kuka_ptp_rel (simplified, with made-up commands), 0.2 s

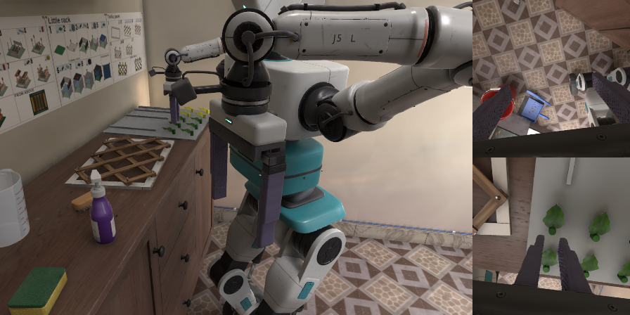R joints 69 135 -82 118 -80 77 20, 133 -577 76, 0 0 -100, -60 -80 0, 23. L joints -11 124 26 112 125 -88 33, 364 347 238, 0 0 -100, 0 -100 0, 128. Torso joints 337. Base. Camera 592 710 529, -47 -78 -42, -87 50 4

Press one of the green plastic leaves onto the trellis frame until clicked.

R: PTP_REL {A1 0.00, A2 -0.23, A3 -0.66, A4 -0.05, A5 -0.35, A6 -0.57, A7 0.07}
L: PTP_REL {A1 -0.07, A2 0.08, A3 0.04, A4 -0.04, A5 0.03, A6 0.03, A7 0.00}
